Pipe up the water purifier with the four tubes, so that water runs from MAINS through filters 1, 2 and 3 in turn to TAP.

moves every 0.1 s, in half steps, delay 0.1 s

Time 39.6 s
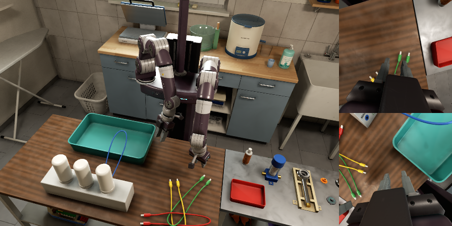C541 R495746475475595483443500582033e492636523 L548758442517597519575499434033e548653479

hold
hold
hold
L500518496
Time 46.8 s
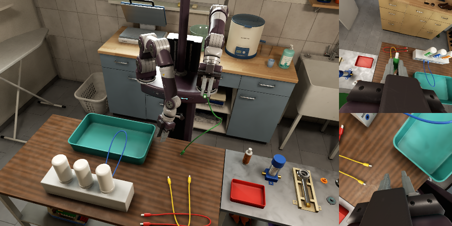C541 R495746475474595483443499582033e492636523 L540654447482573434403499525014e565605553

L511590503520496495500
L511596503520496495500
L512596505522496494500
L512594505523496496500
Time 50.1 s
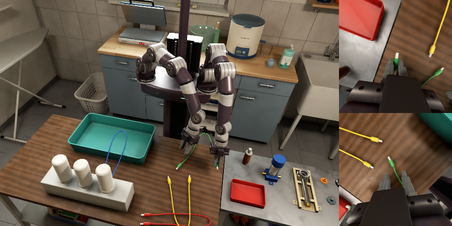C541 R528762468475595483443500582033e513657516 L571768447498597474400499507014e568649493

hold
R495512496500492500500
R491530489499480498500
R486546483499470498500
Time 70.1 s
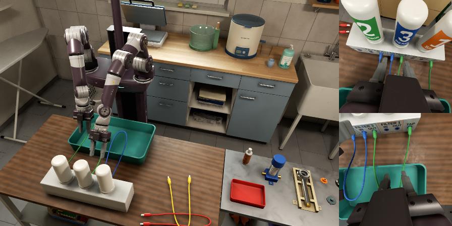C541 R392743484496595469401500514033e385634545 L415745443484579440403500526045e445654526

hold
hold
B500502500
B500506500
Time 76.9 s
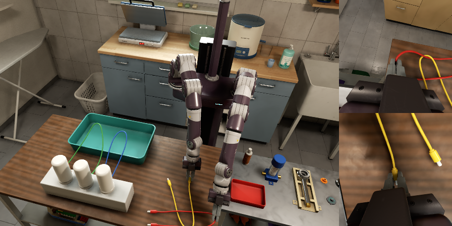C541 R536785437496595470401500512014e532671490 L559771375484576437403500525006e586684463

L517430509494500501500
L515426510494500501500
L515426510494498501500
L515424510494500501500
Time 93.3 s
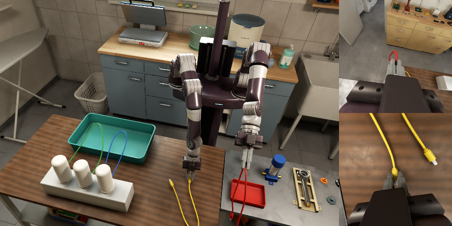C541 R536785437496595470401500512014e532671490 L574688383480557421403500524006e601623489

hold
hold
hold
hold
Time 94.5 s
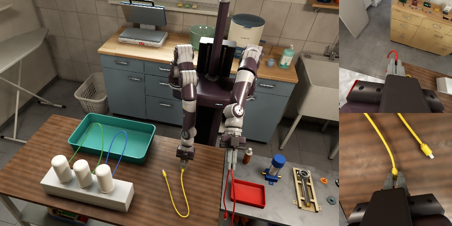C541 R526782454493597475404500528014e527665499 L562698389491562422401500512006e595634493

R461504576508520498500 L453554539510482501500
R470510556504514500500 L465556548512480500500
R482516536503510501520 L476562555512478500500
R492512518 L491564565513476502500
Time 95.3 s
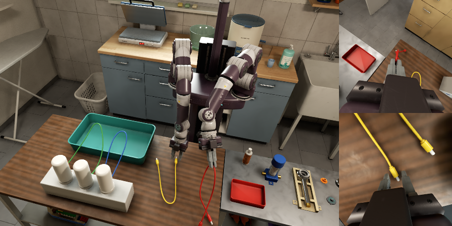C541 R519782470491598481409500541034e522663509 L554726413514575436402500478006e583645497

R488422500502496499500 L517564578515476505500
R467428480502490499500 L517564578515476505500
R448440458500486500500 L515562574515476505500
R440450452501486502500 L515560570512478505500
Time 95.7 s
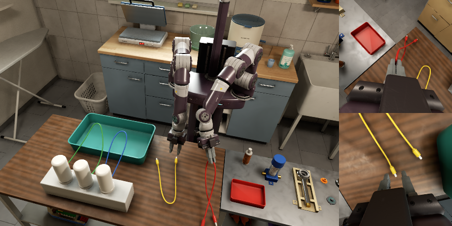C541 R514766467493598480407501536034e520648508 L558740431523582447408500460006e581648500

R442456455501486502500 L515554565510480506500
R450462462500488500500 L514554568510480506500
R462470471500490500500 L517558573510478506500
R477482481 L519560577508478507500
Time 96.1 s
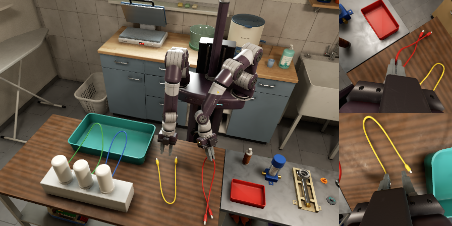C541 R502757458495598480404500527034e510637497 L561753445527587458416500446006e580652503

R491490492500498500500e494500497 L520562579508480507500e486514504
Re497500499 L519560577508480507500e481512499
L518562575508478507500e483518503
L517562573507480508500e482524506
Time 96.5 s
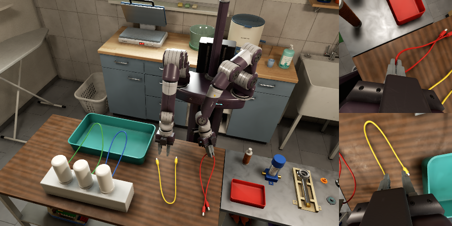C541 R500756456495598480403500525034e508636496 L566767462529590468426500433006e577655505

L519558572506480506500e482524506
L516554564506484506500e481526504
L512548549505490504500e485526502
L508538534
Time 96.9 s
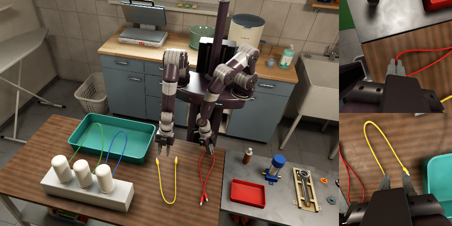C541 R500756456495598480403500525034e508636496 L569780477530592475436500423006e573661506

L507530524501500502528
L504520514
hold
L501500502
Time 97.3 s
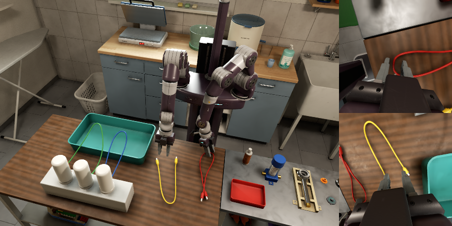C541 R500756456495598480403500525034e508636497 L570786481530593476436500423034e572667507

hold
L496484505
Re499500498 L490462510e494464506
L482442501500508500500
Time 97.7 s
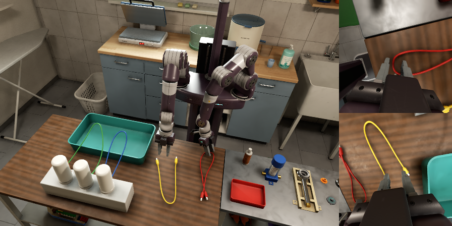C541 R500756456495598480403500525034e508636496 L569782482529593476436500423034e571663508

L475430480500520500500
L475440445503538501500
L481464407503556501500
L482480385503566501500
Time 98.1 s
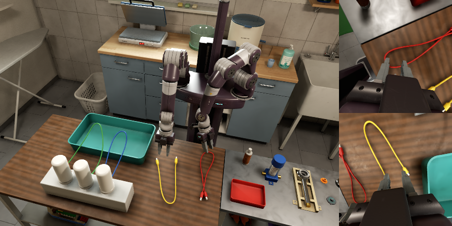C541 R500756456495598480403500525034e508636496 L564771473522593472421500439034e573654508

L483486383503568501500
L482484385501568502500
L483482387501568502500
L485484393502564499500
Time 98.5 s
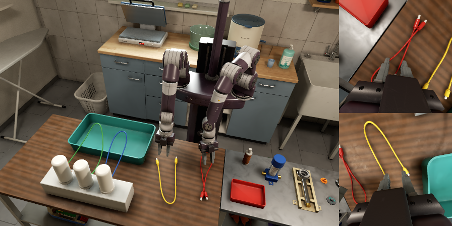C541 R500756456495598480403500525034e508636496 L559767445503594467400500492034e578652490

L486488409502556499500
L488488419501550502500
L491490436500538500500
L494494457500526500500
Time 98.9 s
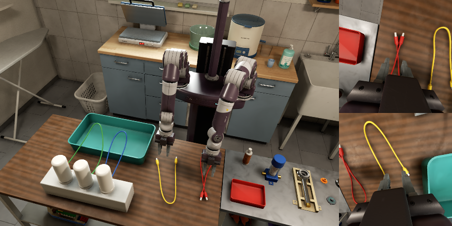C541 R500756456495598480403500525034e508636496 L556765427492595470404500529034e577649474

R502498503 L498494480498514501500
L500494496498504501500
hold
hold
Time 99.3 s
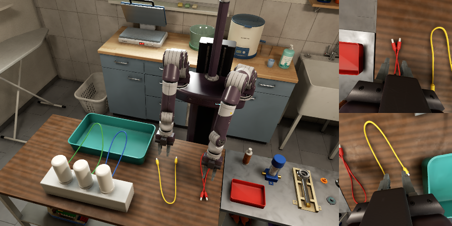C541 R500756456495598480403500525034e508636497 L555765425489595471406500534034e577649471

L493508483502500499497
L484520468505498497494
L477532456508498498500
L470536448508498498497
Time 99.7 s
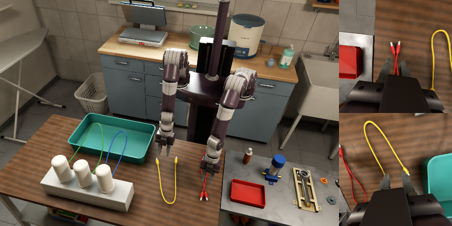C541 R500756456495598480403500525034e508636496 L552769418492596474406501533028e576656468

L470540448510498497500
L474540451508498498500
L484542468504500500500
L494544485
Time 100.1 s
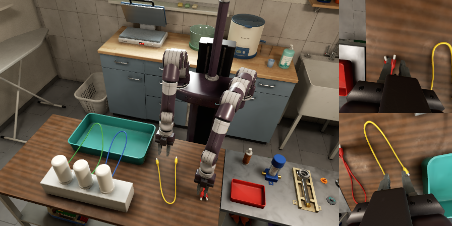C541 R500756456495598480403500525034e508636497 L546778408494598480405500532025e574670464

L499536498
L504526507
L505516513
L508510518
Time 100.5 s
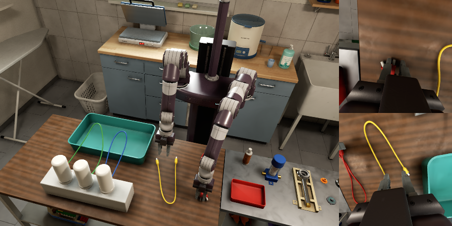C541 R500756456495598480403500525034e508636497 L546785408494598481405500533025e573680463

L509502520
L511500519
L512502516
L511502515500500500475
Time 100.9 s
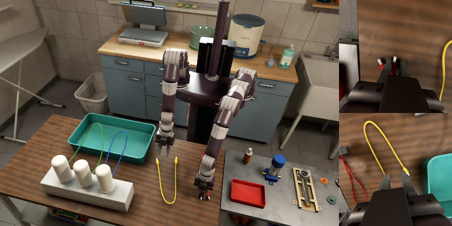C541 R500756456495598480403500525034e508636497 L548786412493598480405500533025e573677464

hold
hold
L502502503
L502498503
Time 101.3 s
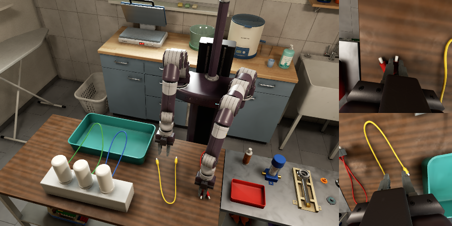C541 R500756456495598480403500525034e508636496 L549786413493598480405500533014e574676464

L502482503
L504462502500498500500
L511446503500496500500
R504498500 L526442506500494500500
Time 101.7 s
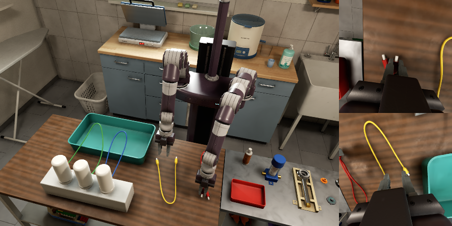C541 R500756456495598480403500525034e508636497 L550781413494598480405500532014e574672464

R522502490498498501500 L549450509498486501500
R543506475498496501500 L572464512496480500500
R573508458497490502500 L586474513496476500500
R597508444492484502500 L593478513496474500500
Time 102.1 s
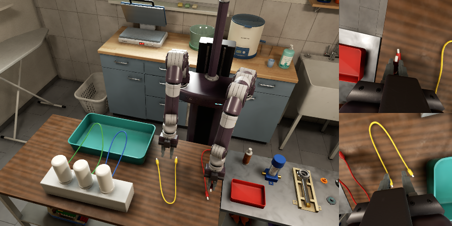C541 R509757450495598478402500521034e514639494 L564771415495597476402500518014e582657464

R610510439489480502500 L594480515493474500500
R615510436488478500500 L595480517493474500500
R617510435488476500500 L592480516495474499500e547474505
R617510435488476500500e534524487 L588480516495474499500e546480512
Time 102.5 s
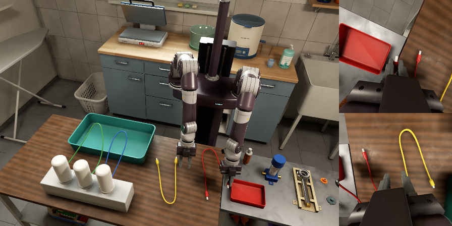C541 R533760435498596471400499505034e529646489 L585767418500596471400499499014e593649465

R611512436490478499500 L571484515496480498500
R600516442490480499500 L551490512496486498500
R567524457492486498500 L527494507
R531530473495494499500 L507496505499496498500
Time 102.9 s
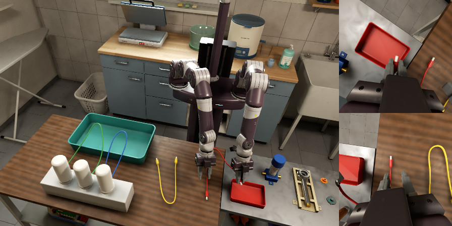C541 R553763423502594465400499492034e538654486 L596765420503595469401500488014e599648468

R509520488 L498498504
R501506497
hold
hold
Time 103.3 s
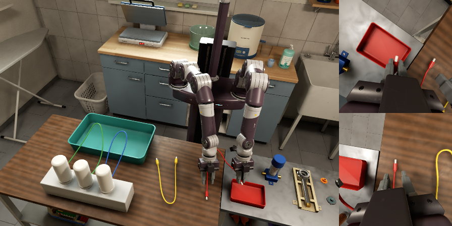C541 R555767420503593464400499491034e541660485 L596765420504595469401500487014e599648469

hold
hold
R497498502
hold
R498496501
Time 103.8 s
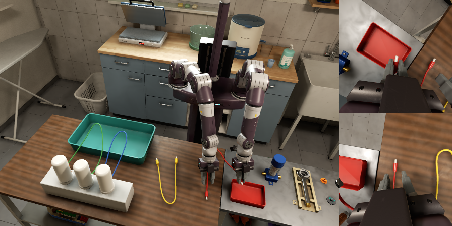C541 R555767420503593464400500491034e541660484 L596765420504595469401500487014e599648469

hold
R499498503
hold
R501508502500506500500
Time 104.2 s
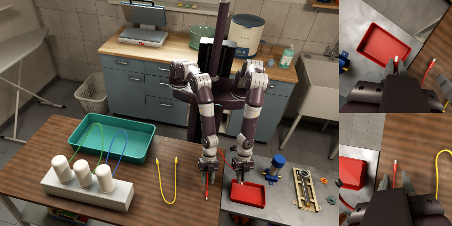C541 R555767420503593464400500491034e541660484 L596765420504595469401500487014e599648469

R503524498500518500500
R505542493502528499500
R505560488502532499500
R504566486500524500500
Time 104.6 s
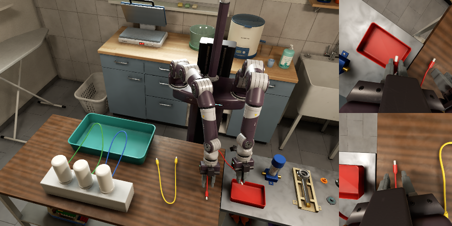C541 R556774418498594465400500506034e543666483 L596765420504595469401500487014e599648469

R500560484497512499500
R496544486
R496522493
R497508499
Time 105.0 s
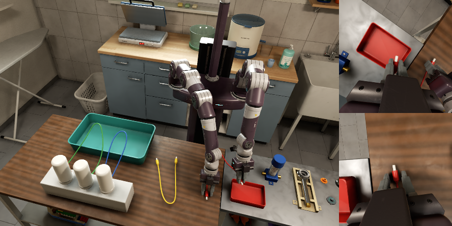C541 R556786414495594465401500515034e544681482 L596765420504595469401500487014e599648469

R498504501500500500500
R498504501500500500466
hold
hold
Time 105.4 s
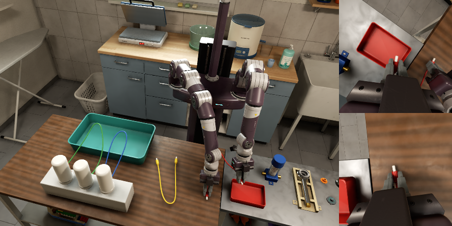C541 R556786414495594465401501514015e544683481 L596765420504595469401500487014e599648469

hold
R497492502
R497472502
R498446504 L498486504
R494432510 L499464505500502500500
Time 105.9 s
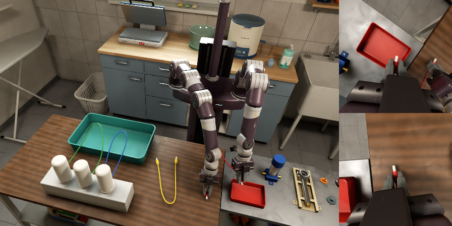C541 R556782414495593465401500514014e544677482 L596765420504595469401500487014e599647469

R485424518 L486444515500506500500
R475422528501502502500 L465432527500512500500
R463420540501504502500 L451424535500518500500
R454420548502504499500 L448420542502522499500
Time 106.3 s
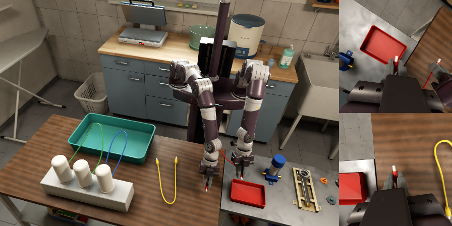C541 R553768417495593464401500515014e542663484 L593754422503595469400500491014e598637473

R449420552502504499500 L446418543502522499500
R449422552501506502500 L446420543503520501500
R449424552501506502500 L446420543503520501500
R449424552 L445418541501522502500
